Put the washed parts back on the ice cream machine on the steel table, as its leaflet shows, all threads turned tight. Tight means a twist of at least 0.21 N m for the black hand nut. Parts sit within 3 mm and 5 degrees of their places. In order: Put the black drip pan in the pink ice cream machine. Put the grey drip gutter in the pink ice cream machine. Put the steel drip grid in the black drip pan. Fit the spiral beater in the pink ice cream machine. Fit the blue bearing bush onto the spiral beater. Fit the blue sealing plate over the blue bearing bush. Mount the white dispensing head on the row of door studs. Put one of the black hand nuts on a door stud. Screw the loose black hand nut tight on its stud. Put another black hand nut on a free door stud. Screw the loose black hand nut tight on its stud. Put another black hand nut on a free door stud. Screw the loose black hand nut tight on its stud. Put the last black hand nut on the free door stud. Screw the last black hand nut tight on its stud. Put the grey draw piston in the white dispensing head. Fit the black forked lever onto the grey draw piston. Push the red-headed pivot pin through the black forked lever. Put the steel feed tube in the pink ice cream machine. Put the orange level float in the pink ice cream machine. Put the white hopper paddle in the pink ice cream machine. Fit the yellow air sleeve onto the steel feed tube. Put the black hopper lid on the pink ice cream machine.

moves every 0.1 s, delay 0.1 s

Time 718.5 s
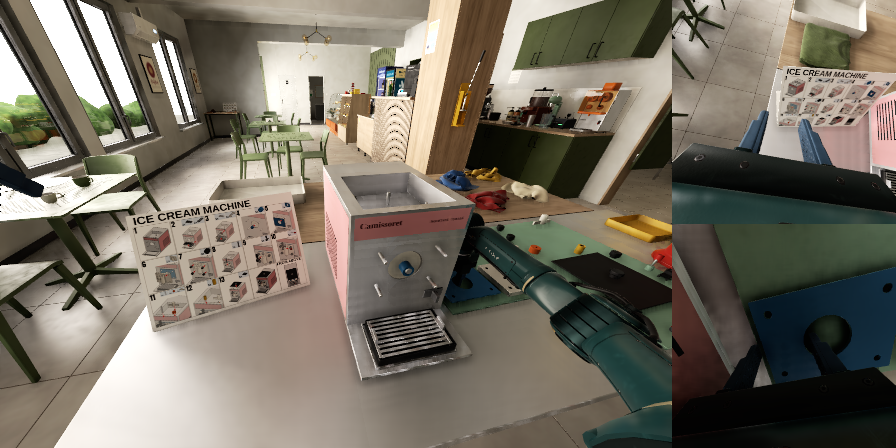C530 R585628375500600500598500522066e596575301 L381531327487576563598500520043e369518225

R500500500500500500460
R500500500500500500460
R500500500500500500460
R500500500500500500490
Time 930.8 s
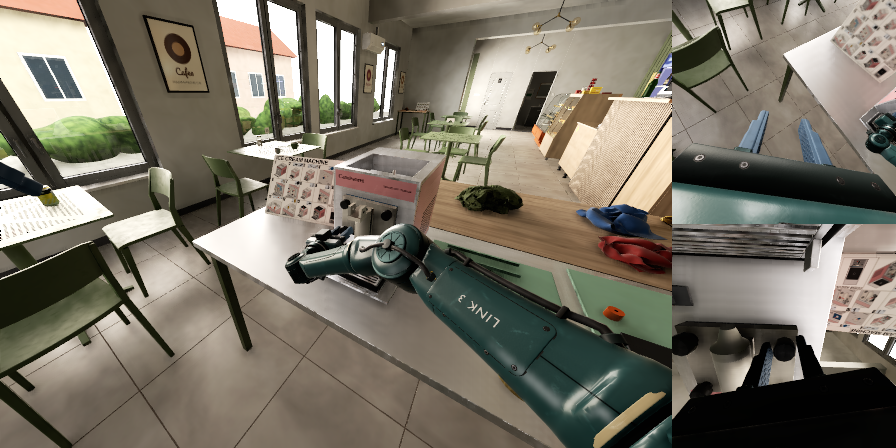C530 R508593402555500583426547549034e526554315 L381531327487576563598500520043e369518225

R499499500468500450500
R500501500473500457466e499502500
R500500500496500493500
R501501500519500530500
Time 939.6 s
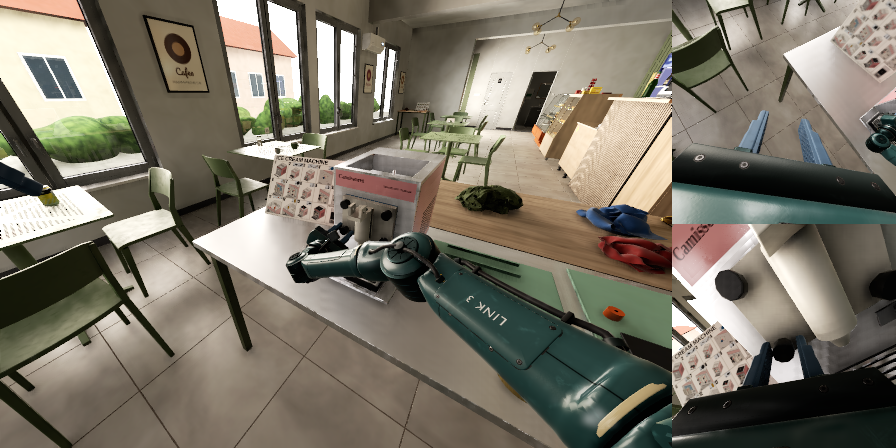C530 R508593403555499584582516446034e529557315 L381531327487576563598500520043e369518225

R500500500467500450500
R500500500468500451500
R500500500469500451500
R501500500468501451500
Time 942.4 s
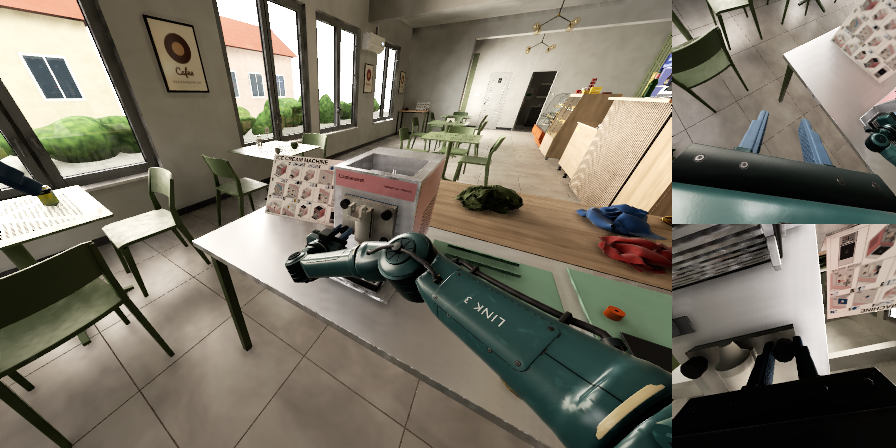C530 R508593403556500583422466553026e529558315 L381530327487576563598500520043e369517225

R501499500533500550500
R501499500533500550500e500500501
R501500500532500548500e498498500
R501500500532500548500
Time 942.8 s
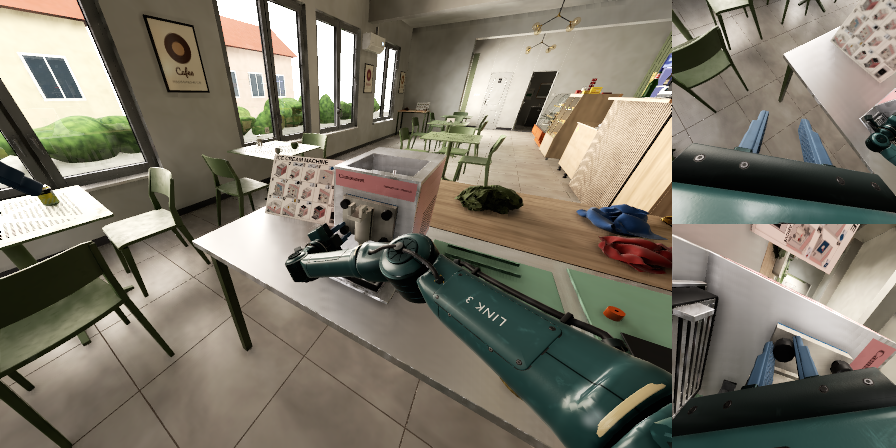C530 R508593403556500583474405518026e529558315 L381531327487576563598500520043e369518225

R501500500532500548500e501500500
R501500500533500549500
R501500500533500549500e500499500
R501500500532500548500
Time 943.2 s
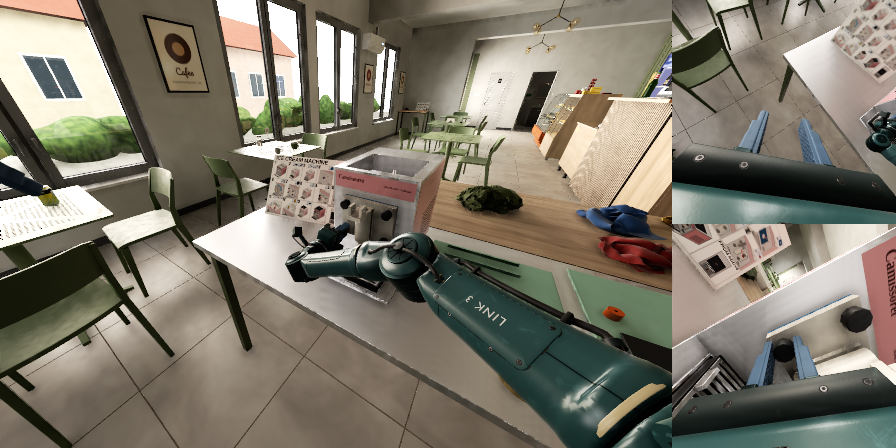C530 R508593403555501583537410476026e529558316 L381531327487576563598500520043e369518225

R501500500532500549500e499500501
R501500500533500549500
R501501500533500550500e499501500
R501501500532500550500e498498500
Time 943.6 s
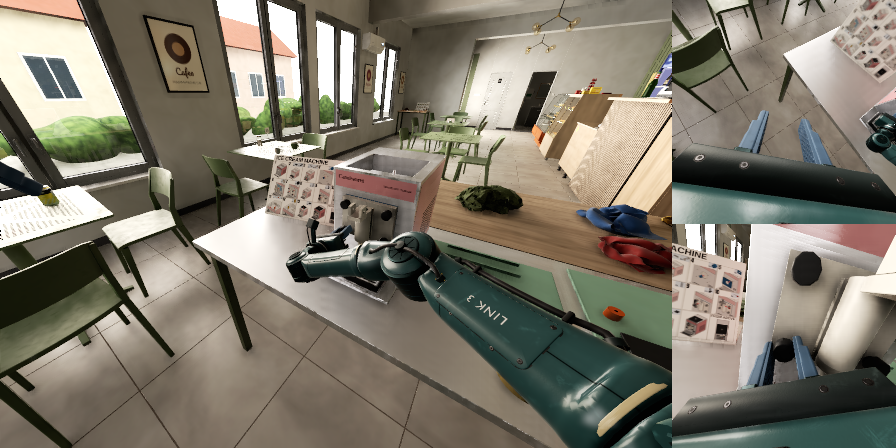C530 R508593403555500584582477447026e530558316 L381531327487576563598500520043e369518225

R500501500532500549500
R500501500532500550500
R500501500529500546500
R500501500518500528500
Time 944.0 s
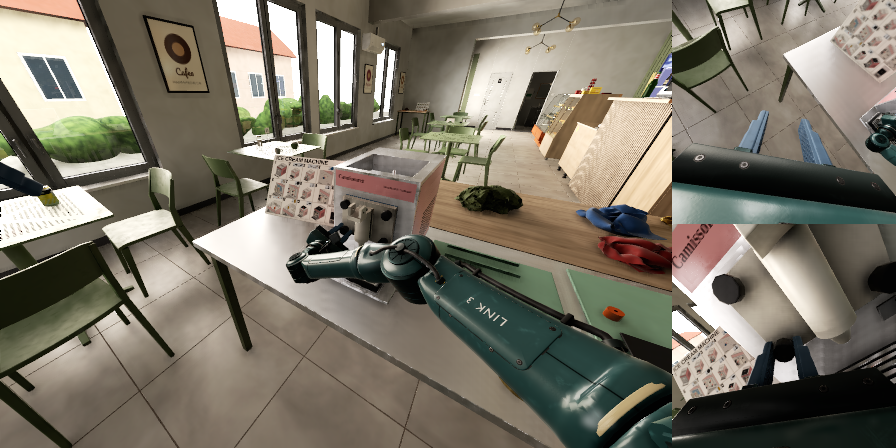C530 R508593403555499583566561457026e530560316 L381531327487576563598500520043e369518225

R500500500506500510500
hold
hold
hold
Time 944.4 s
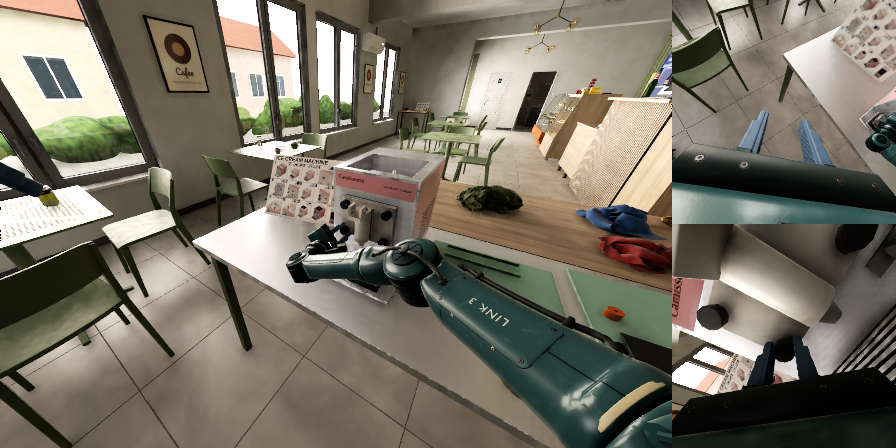C530 R508593403555499583555576464026e531560316 L381531327487576563598500520043e369518225

hold
hold
R499500500
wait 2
R499501500486500479510
R499501500473500459508
R500500500469501452500
R500500500468501451500e492492499
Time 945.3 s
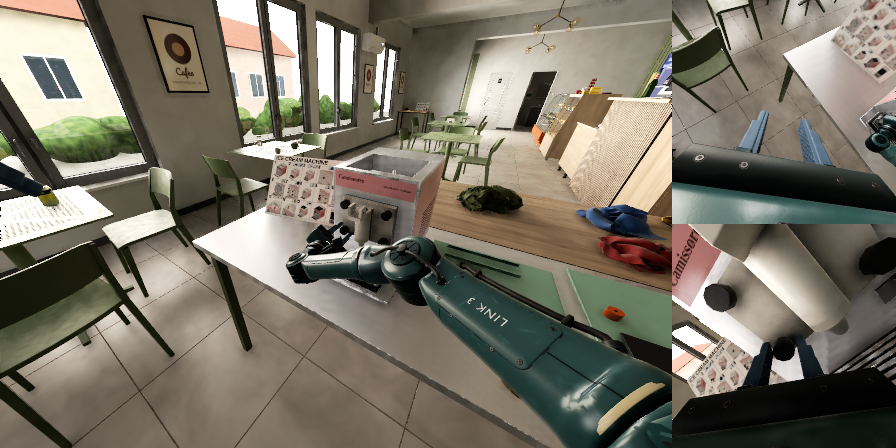C530 R508593403555499583580527447034e529558315 L381531327487576563598500520043e369518225

R500500500468501451500
R501499500468501451500
R500500500468500451500
R500500500468500451500
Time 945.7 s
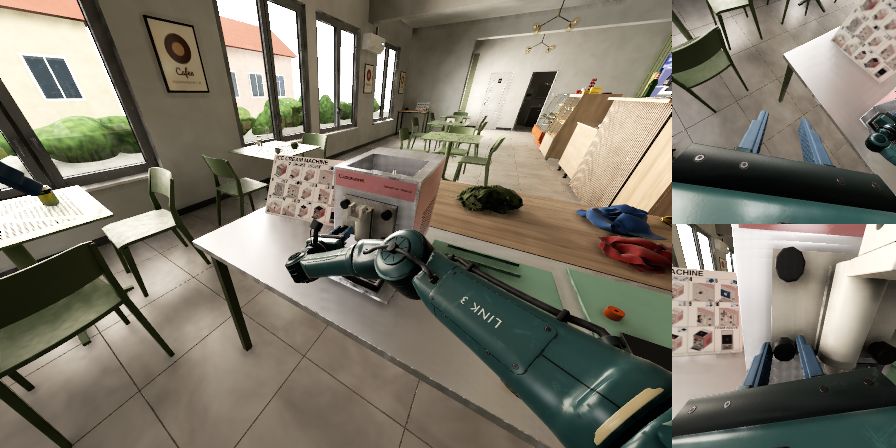C530 R508593403555499583572451451034e526555315 L381530327487576563598500520043e369517225

R500500500468501451500
R500500500468501451500e498499499
R500500500468500451500e502500501
R501500500468500451500
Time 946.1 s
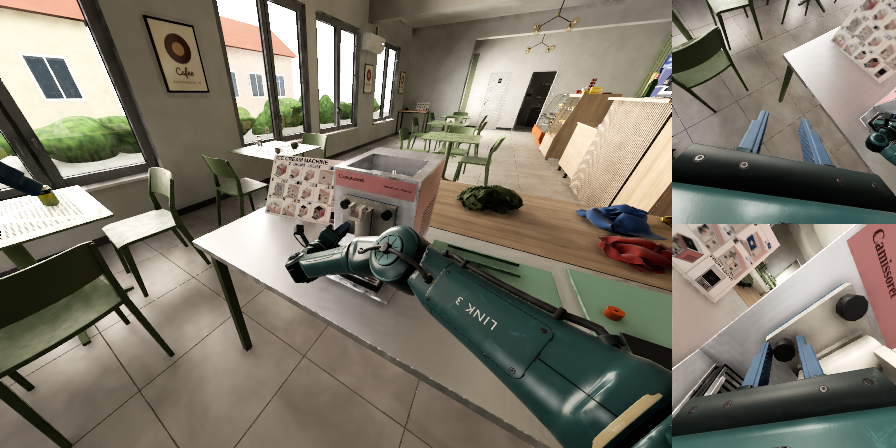C530 R508593403555499583514402489034e526554315 L381530327487576563598500520043e370518225

R500499501468500450500e501501501
R499500500468501450500
R500501500468501450500e501503500
R499499500468500451500
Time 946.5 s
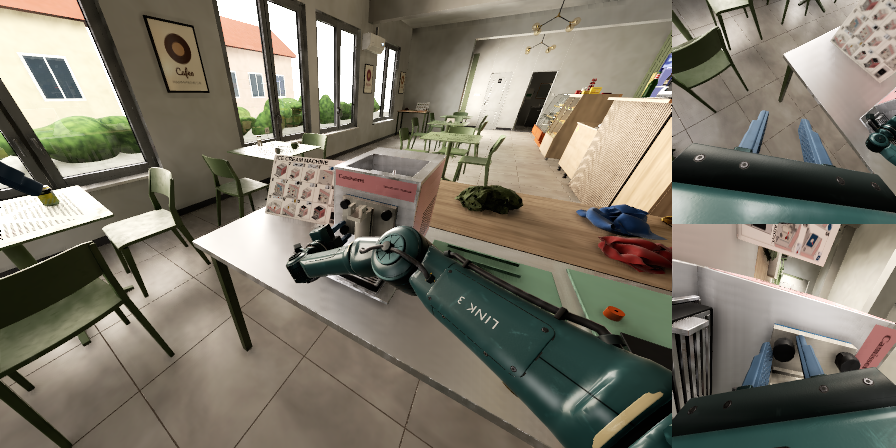C530 R508593403555498583444425536034e525554315 L381531327487576563598500520043e369518225

R501500500468501451500e502499500
R500500500468501451500
R500501500468501451500e500502500
R499499500468500451500
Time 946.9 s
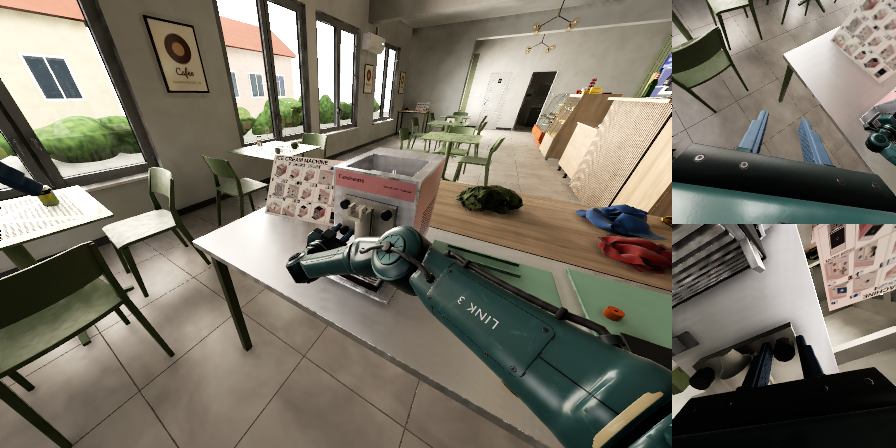C530 R508593403555499583417504555034e525554315 L381531327487576563598500520043e369518225

R501500500468500451500e501499501
R500500500468500451500
R500501500468501450500e500504500
R499500500473501457466
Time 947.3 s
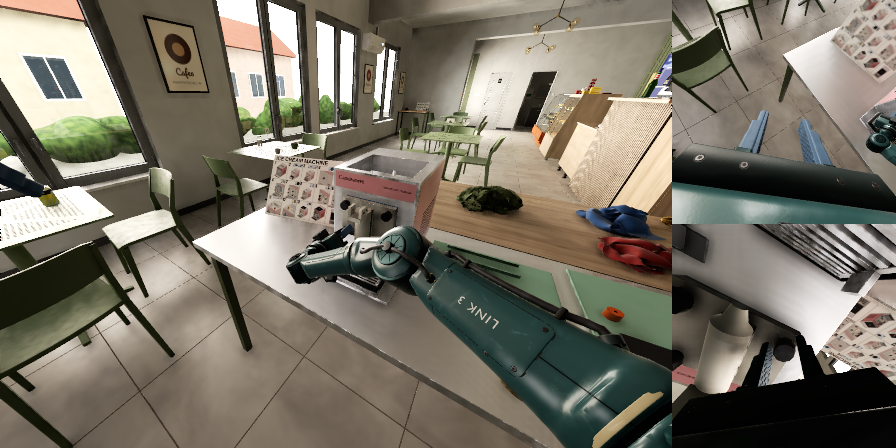C530 R508594403555499584451580533034e526555315 L381531327487576563598500520043e369518225

R501500500495500492500
R500499500519499529500
R500500500530500547500
R500500500532500550500
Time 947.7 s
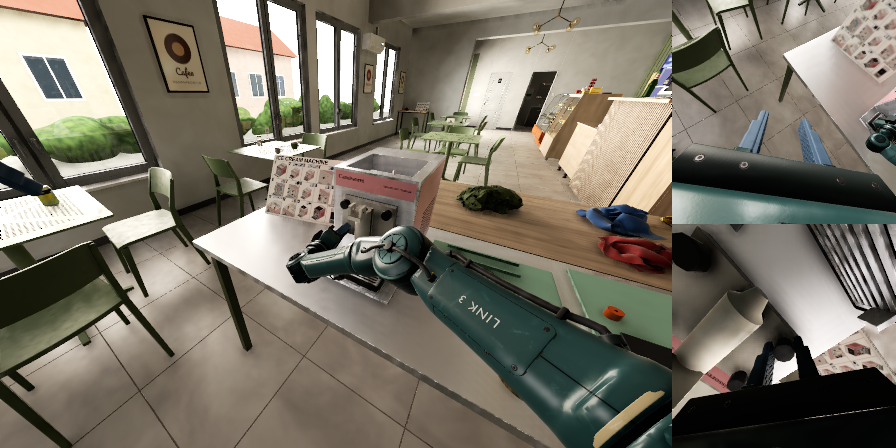C530 R508593403555499584447577536027e527555315 L381531327487576563598500520043e369518225

R500500500532499550500
R499500500532499549500
R499500500532499549500
R499500500532499549500
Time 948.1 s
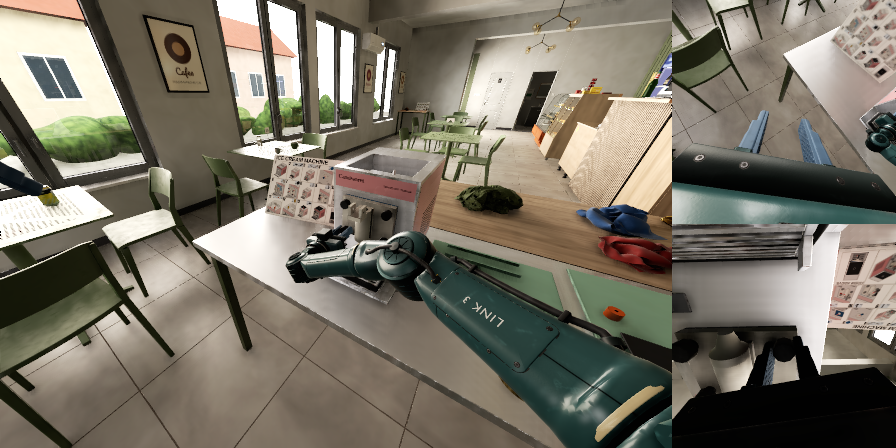C530 R508593403556499583417498556027e529558315 L381531327487576563598500520043e369518225

R500500500532499549500e500499501
R500500500533499549500
R499500500533499549500e501498499
R499500500532499548500
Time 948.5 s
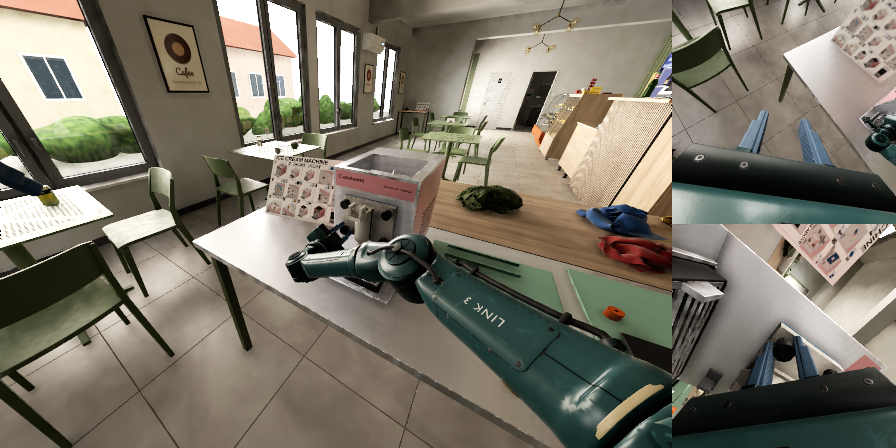C530 R508593403556499583449421534027e529558315 L381531327487576563598500520043e369518225

R499500500533499549500e499500500
R500500500533499549500
R500500500533499548500e500499500
R500500500533499548500
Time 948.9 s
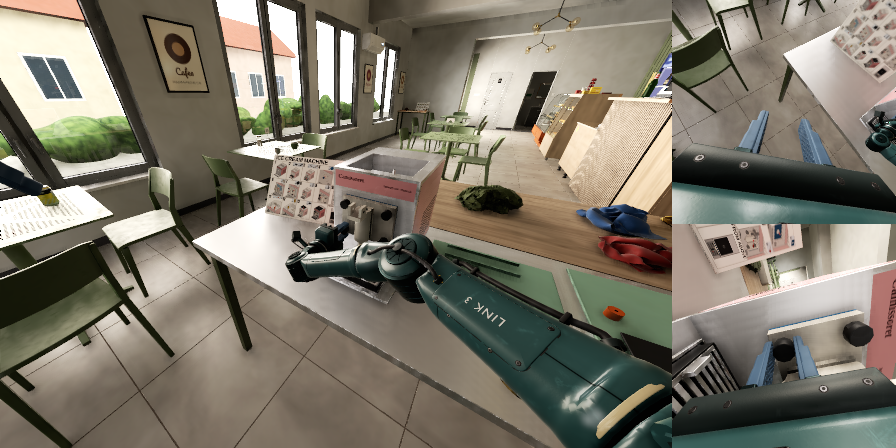C530 R508593403556500583519403487027e529558315 L381530327487576563598500520043e369518225

R500500500533500549500e499500499
R500500500532500549500e497500500
R500500500532500549500
R500500500532500549500e498501500
